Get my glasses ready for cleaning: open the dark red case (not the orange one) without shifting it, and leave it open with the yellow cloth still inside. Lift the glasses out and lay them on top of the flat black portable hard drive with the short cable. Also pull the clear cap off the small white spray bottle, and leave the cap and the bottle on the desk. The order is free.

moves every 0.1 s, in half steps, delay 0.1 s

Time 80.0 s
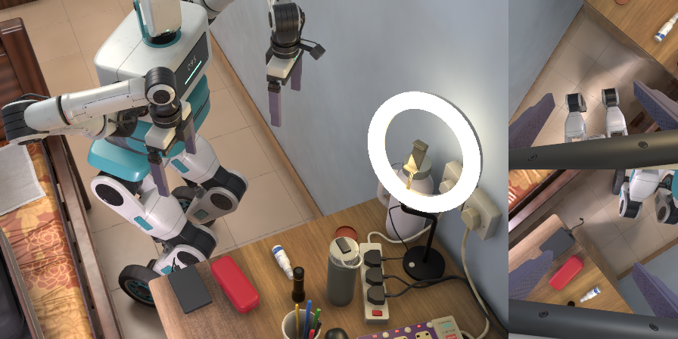C549 R448788507500600500539499592128e375737501 L513787558500600500461500408128e500734631

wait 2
R499500497501504498500
R498500493501512496500
R498500489503518497500
R497500484504524495500
R496502480507530492500
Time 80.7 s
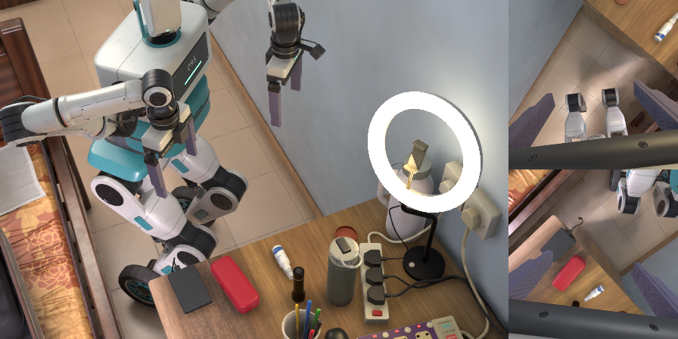C549 R448788506502600502547497588128e374738501 L513787558500600500461500408128e500734631

R496504475510538491500e479530488
R497506472510544491500e479534487
R498508470511548491500e479536488
R498510470515552492500e479538488
R498514468517556493500e480544485
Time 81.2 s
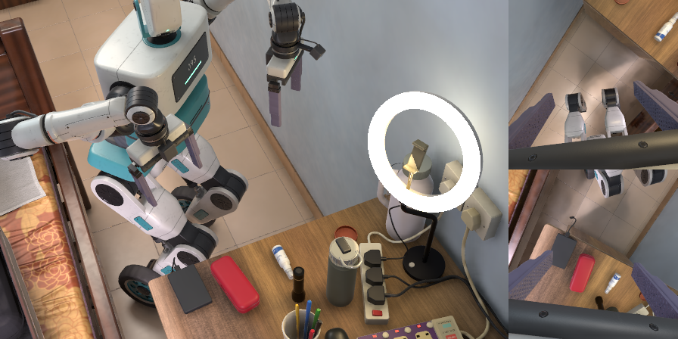C549 R447790499513599508575485564128e367747498 L513787558500600500461500408128e500734631

R500518468520560492500e480550483
R504522470523562493500e486554480
R510526472527562496500e493556478
R515530474530564500500e500558477
R520534477531564502500e506558477
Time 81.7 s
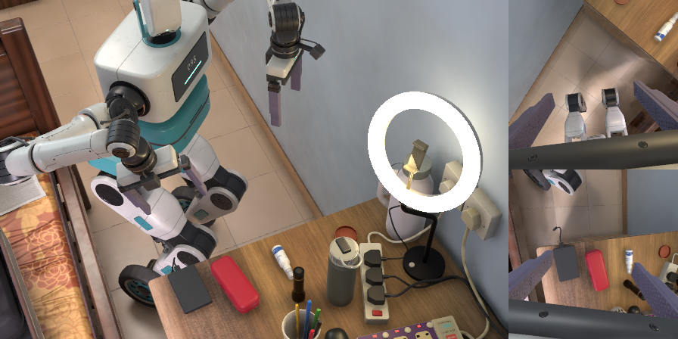C549 R448795490526595518596472508128e363761493 L513787558500600500461500408128e500734631

R526536479532562505500e513558475
R532536486535562510500e522552474
R539536490534560512500e531550472
R544534494533558515500e537550470
R551532500532556517500e544540471
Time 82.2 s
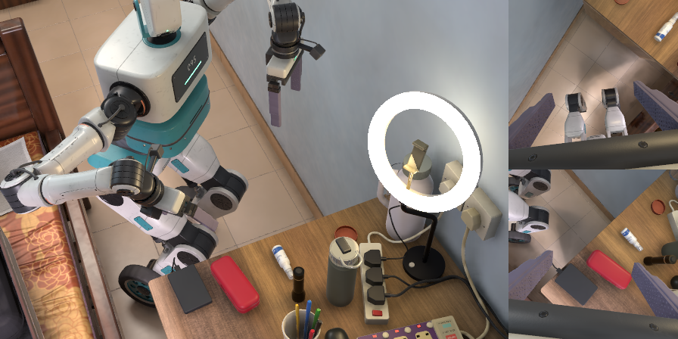C549 R456805485535589530582486445128e367777486 L513787558500600500461500408128e500734631

R554530503529554520500e544528475
R555526506524554523500
R556522509521552524500
R556518509519550525500e555506481 Le499500502
R554514508514550526500e553494486
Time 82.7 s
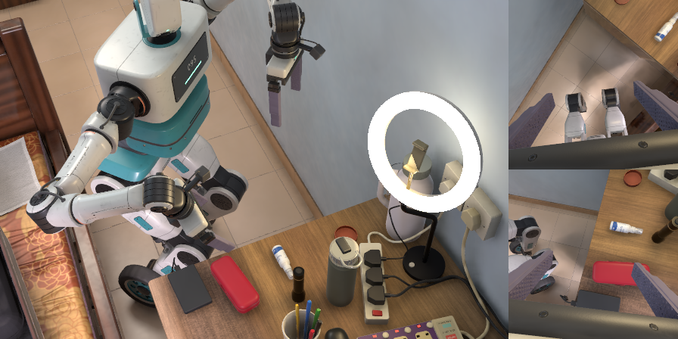C549 R471813487534587535543519412128e382785479 L513787558500600500461500408128e500734631

R559508507510556527500e559484488
R553508505506552525500e553480493
R542504502503550522500e548474495
R539496496500548519500e543470498
R536494493496546518500e538466500
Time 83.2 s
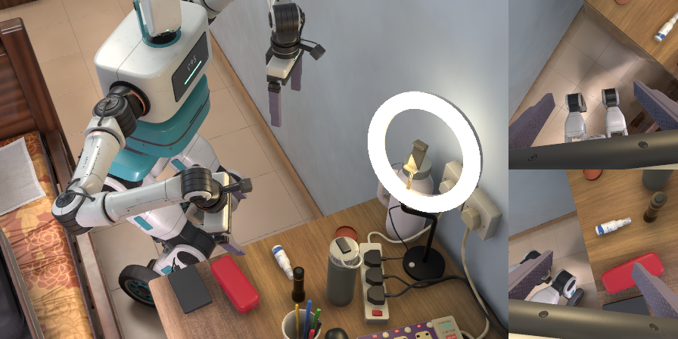C549 R485815488527592528492531405128e397781476 L513787558500600500461500408128e500734631

R530492491493546515500e533464503
R525490488492544512500e526464505
R522488486492542510500e523466506
R518486483491538508500e521466507
R515484482490534505500e518466508
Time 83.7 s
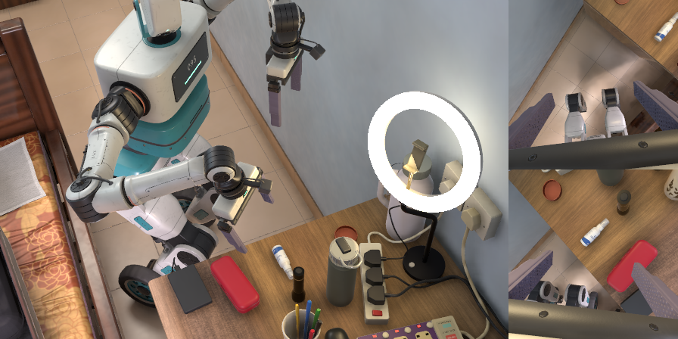C549 R493813485523597512449522417128e406771477 L513787558500600500461500408128e500734631

R510484482490530503500e515472507
R507486485493526502500e513478506
R505490487493522502500e508480507
R504490489494518500500e504484506
R504492493496512501500e505488504
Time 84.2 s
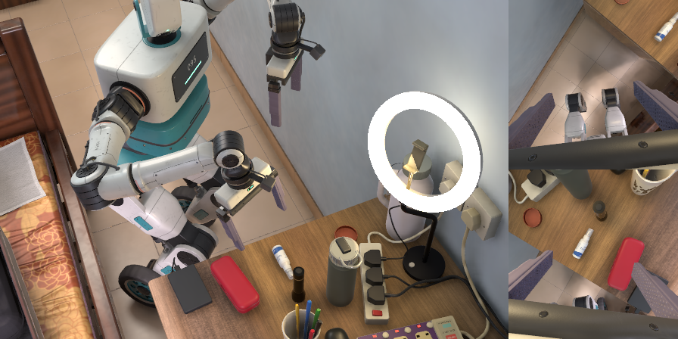C549 R496809481520598498427514433128e410763479 L513787558500600500461500408128e500734631

R501496496
hold
hold
R500500500
R500504500 L500504500
R500516500e500514500 L500516500e500516500
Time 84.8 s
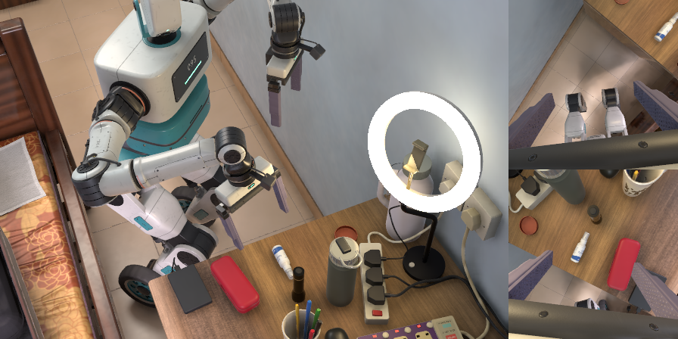C549 R496808480520598495423512437128e410762479 L513787558500600500461500408128e500734631

R500530500e500530500 L500530500e500532500
R502542501e500540500 L500542500e502540501
R500550500e498544499 L500550500e504542501
R500550500e498546499 L500548500e504544501
R501542498e498542499 L500542500e500542500
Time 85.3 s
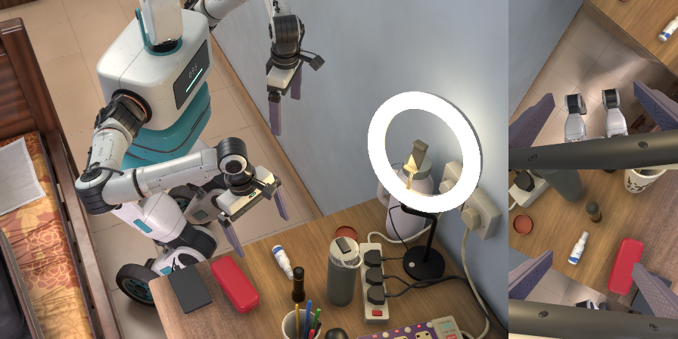C549 R496817480520598495423512437128e410770479 L513797558500600500461500408128e501742631

R500538500e500540500 L500538500e498540499
R500540500e500540500 L500540500e500540500
R500540500e500540500 L500538500e500540500
R500540500e498540499 L500540500e500540500
R500540500e498540499 L500540500e500540500
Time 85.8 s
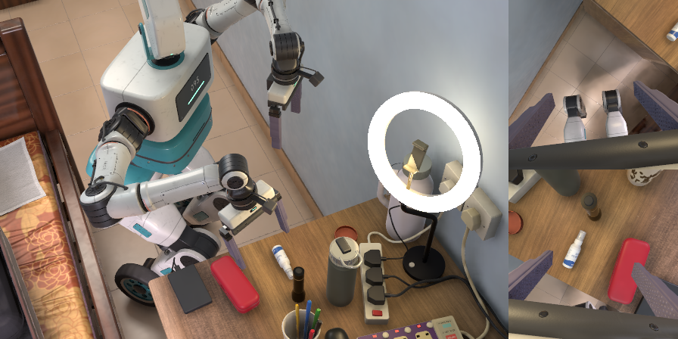C549 R497829480520598495423512437128e410781479 L513808558500600500461500408128e501753631

R500538500e500540500 L500538500e500540500
R500532500e500538500 L500532500e496538499
R500518500e501526503 L500518500e494530498
hold
L500500500
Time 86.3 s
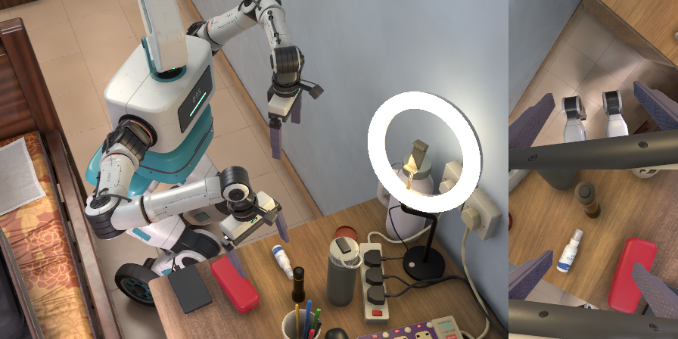C549 R497838480520598495423512437128e410791479 L513817558500600500461500408128e500764631

hold
hold
hold
R517502506492512499471 L498514482491506490493
R534502512485524501460 L496526463479514480486
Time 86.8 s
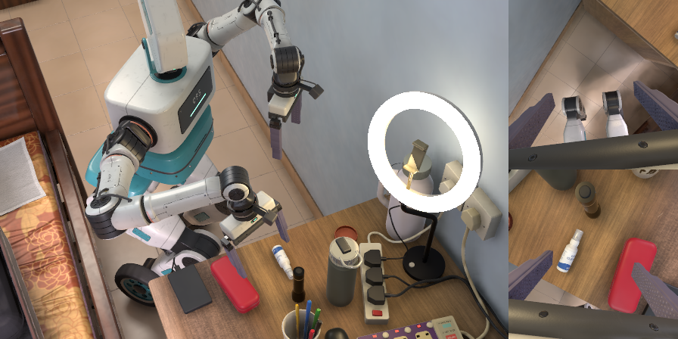C549 R497838480520598495423512437128e410791479 L513817558500600500461500408128e500764631

R541500516480528502460 L494528456474516476500
R540500514481528500460 L493526453474516476479
R540502514481528500460 L495526454476516477500e492484518
R535502514483526501460 L495526454476514477493
R522500510489516501460 L494526456474514476500
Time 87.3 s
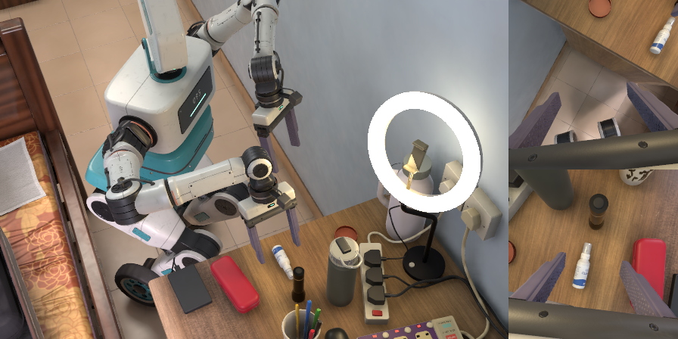C549 R507838483515595474410502457088e424784484 L512825546519596477447491416107e500760637

R508500503496504499460 L494526456474516476493
R500500500501500498460 L492524455476516477500
R500500500500500500477 L491524453476516477493
R500500500 L490524454476516477500
L490524456476514477493e456480479
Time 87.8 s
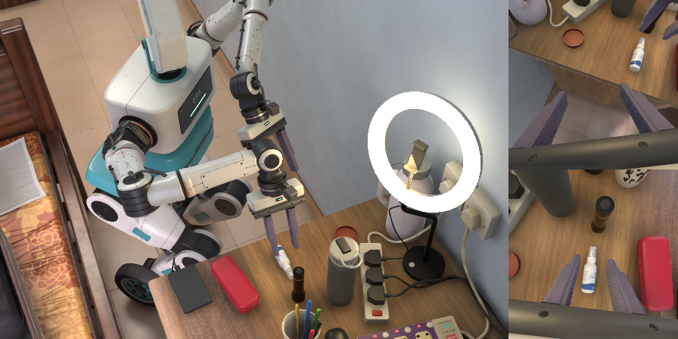C549 R510838485513594468407500464042e429782487 L510832534534581453433486427086e496757638

L491522457474514476500e455484472
L491522457476516477493e483504469
L490522456476516477500e509524467
L488522456476516477492
L486520455474516476500
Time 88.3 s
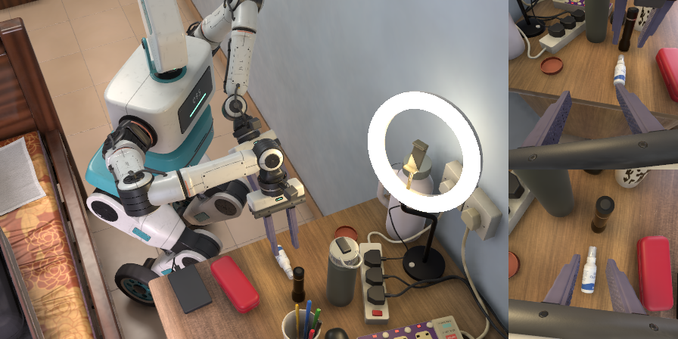C549 R510838485513594468407500464042e429782487 L508839522542559431420488441072e490757630

L488518454474516476493
L486518455474516476500e555578464
L485518457474516476493e562596468
L487518458474516476500e560606474
L488516462476514477500e548604478
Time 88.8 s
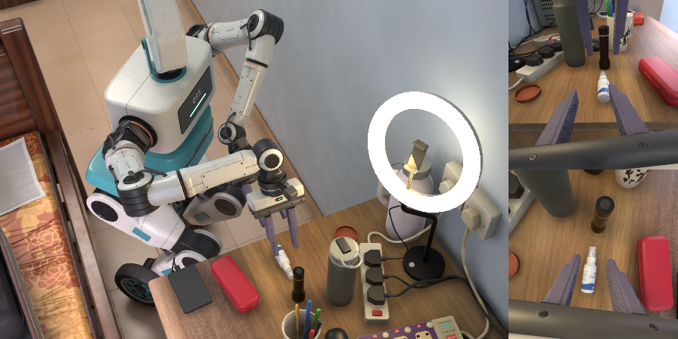C549 R510838485513594468407500464042e429782487 L504845510540532414410495456050e503776620

L491510478484510484500e527566488
Le510524497
hold
hold
R504534489502500501497 L512520472500500500497e509540492
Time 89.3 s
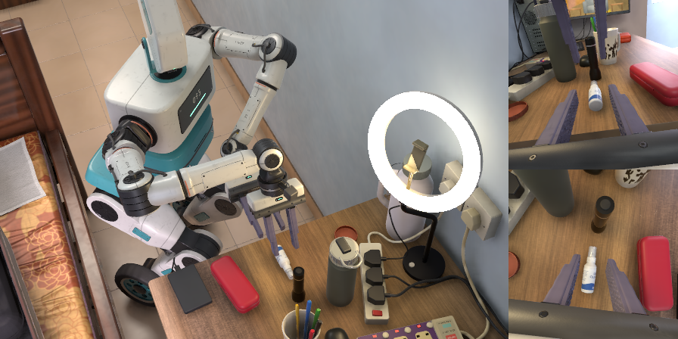C549 R510838485513594468407500464042e429782487 L502847505536517408407500463050e510791617

R510566478502500501496 L521540446500500500496e514580484
R512578472500500500500 L524546441e510590482
R510566478 L520534448e506584487
R506552483 L517524457500500500500e503568492
R505538487 L513514467e498548493
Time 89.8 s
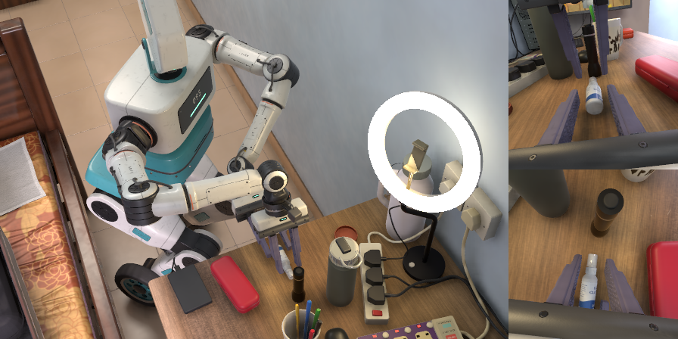C549 R512853480512594468407500464038e430788484 L507855493537517409407500463046e512809614

R502520494 L506504483e499526497
R501506498 Le500508500
L502498501
R500498500500498500462 L503498499500500500460
L500500500500500500460
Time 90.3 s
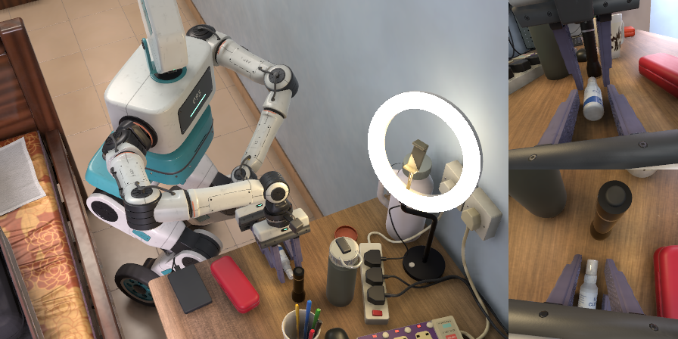C549 R512859478513594468407500464038e430791484 L508857488537517409407500463046e512815613

R500500500500500500500 L500502500500500500460
L500500500
L500500500500500500471
hold
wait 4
R501498496 L497498508
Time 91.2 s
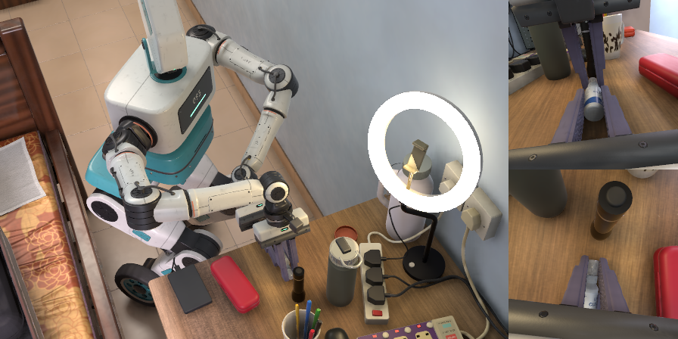C549 R512858478513594468407500463017e430791484 L508857488536517408407500463026e512815613

R503498492 L495498515
R505498485 L491498520
R504500489 L491498520
R505498491 L494498519
R504498493 L492498516
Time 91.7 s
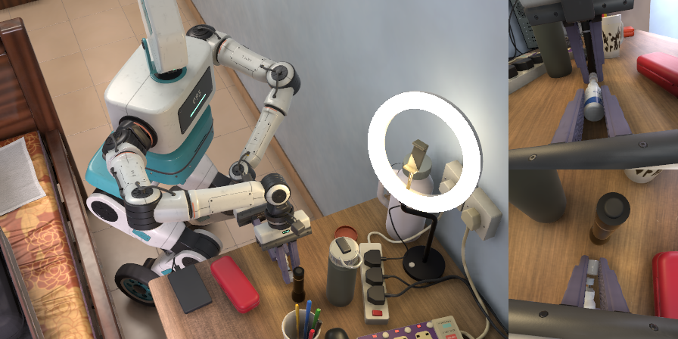C549 R513858476513594468407500463017e431791484 L507857492537517409407500463026e514815615

R501500496 L497498509
hold
R500500500
hold
L502500501
R500502500 L514500503e504494506
R499504502 L528500505e510492514
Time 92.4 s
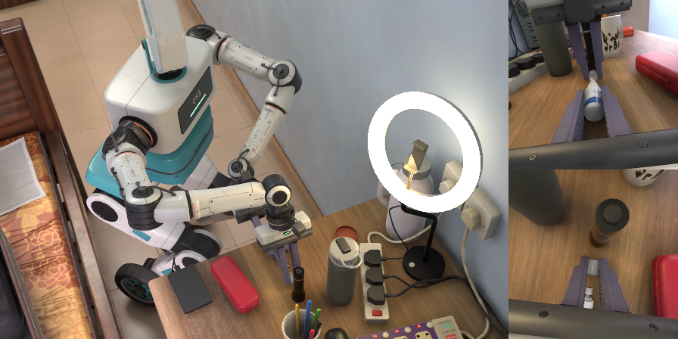C549 R514858475513594468407500463017e431791484 L506857494537517409407500463026e515814616

R499506502 L533500507e510494514
R499506502 L532500507
R499504502 L523502506
R499504504500500500515 L513504505500500500514
hold
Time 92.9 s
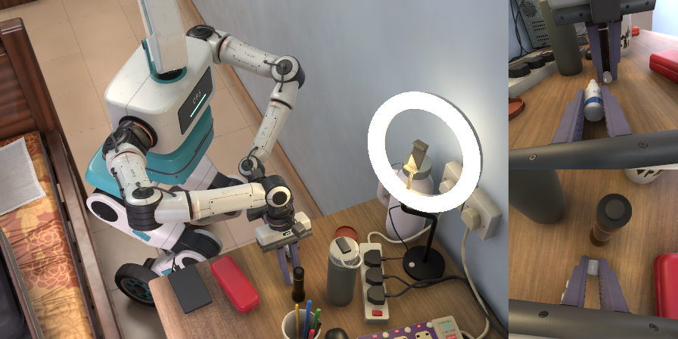C549 R514859475513594468407500463017e431791484 L514857496536517408407500463026e517813620

L502502501
hold
hold
hold
hold
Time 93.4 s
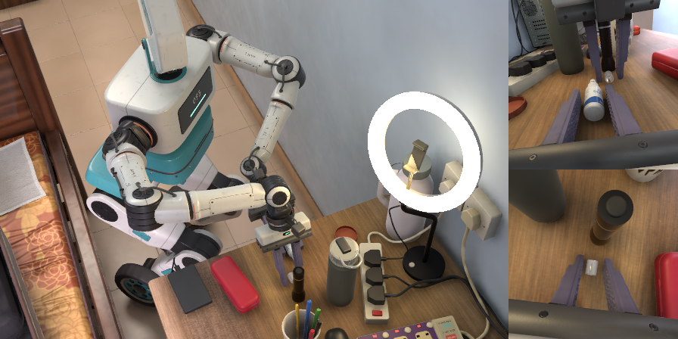C549 R513860476513594468407500463032e431792483 L515857496537517409407500463040e518814620

hold
hold
hold
hold
hold
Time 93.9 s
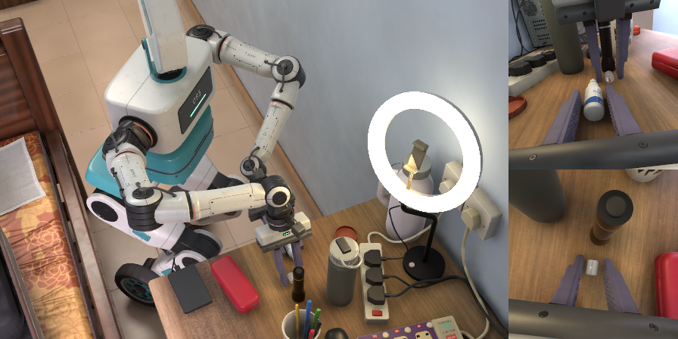C549 R513860476513594468407500463032e431792483 L515857496537517409407500463040e518814620

R496460511 L491468520
R488422521500500500506 L474442538500502500513e514450528
R476412521498498499500 L447448531500508500500e505452516
R460430512498496499523 L422474507500514500527e496476499
R438458496496492499500 L410488493500518500500e490494486
